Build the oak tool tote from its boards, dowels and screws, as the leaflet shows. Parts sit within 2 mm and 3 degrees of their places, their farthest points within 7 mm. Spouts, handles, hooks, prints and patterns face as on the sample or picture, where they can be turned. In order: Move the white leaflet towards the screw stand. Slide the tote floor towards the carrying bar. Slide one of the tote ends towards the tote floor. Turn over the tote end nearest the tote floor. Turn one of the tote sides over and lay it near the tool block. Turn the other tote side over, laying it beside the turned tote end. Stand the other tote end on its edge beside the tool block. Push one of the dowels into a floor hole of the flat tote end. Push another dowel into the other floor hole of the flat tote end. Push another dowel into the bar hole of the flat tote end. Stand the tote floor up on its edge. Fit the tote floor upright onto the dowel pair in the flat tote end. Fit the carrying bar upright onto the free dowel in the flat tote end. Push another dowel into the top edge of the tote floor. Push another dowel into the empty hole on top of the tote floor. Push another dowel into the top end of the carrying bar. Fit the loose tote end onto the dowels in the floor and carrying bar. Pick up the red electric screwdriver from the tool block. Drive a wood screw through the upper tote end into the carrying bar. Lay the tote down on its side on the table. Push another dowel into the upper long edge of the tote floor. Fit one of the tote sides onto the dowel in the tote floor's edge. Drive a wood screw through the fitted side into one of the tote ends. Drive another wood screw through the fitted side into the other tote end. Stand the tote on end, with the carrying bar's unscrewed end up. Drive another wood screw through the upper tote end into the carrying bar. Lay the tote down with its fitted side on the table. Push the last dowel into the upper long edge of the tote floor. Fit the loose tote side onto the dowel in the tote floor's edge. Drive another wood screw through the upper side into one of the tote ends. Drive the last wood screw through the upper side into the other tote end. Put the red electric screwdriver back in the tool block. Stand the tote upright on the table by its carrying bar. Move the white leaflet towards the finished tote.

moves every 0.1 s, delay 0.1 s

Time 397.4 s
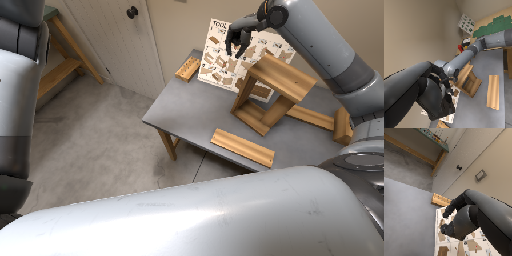C563 R536585369500600500437500578004t517531624i525561625m506544575r487540567e607574289 L512518328500600501405500468005t517468607i525439609m506456574r487460566e428534305 E491562

hold
E491488
E473462
L500500499 E452430
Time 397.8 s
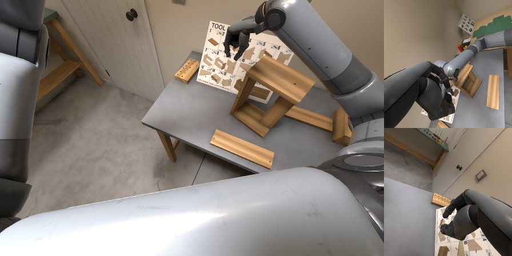C561 R534586369500600500436500577004t517531624i525561625m506544575r487540567e606574290 L510519328500600501406500466005t517468607i525439609m506456574r487460566e427534303 E490561

E437407
E435405
E448424
hold
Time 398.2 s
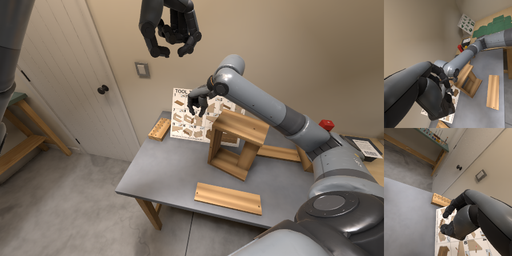C540 R499593369500600500419500558004t517531624i525561625m506544575r487540567e588581311 L486526324500600501417500444005t517468607i525439609m506456574r487460566e412542279 E476540

hold
hold
hold
hold
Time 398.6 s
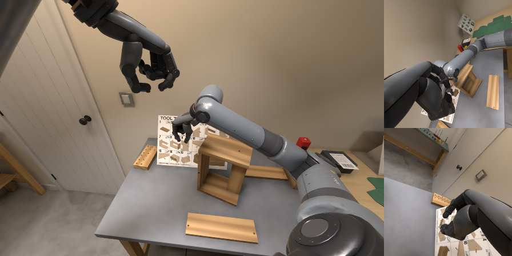C534 R488596368500600500415500552004t517531624i525561625m506544575r487540567e582584317 L479529322500600501422500438005t517468607i525439609m506456574r487460566e408544272 E471534

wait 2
Rt500499500i500502501
Rt500491501i501512502m500501509
Rt500476502i503527502m500509529
Rt500464500i504537499m500537545
Rt500466497i503528497m500558537
